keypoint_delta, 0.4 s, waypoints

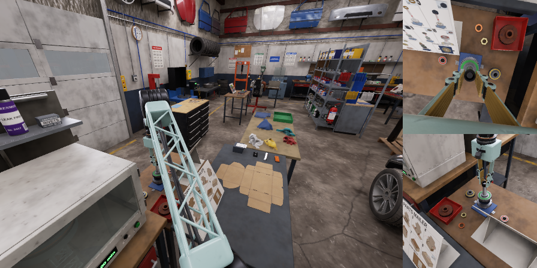R -371 746 1033, 0 100 -1, -40 0 -92, 35. Camera 989, 0 43 90, 100 0 0

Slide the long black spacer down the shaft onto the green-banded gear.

R500520499494499491505500514
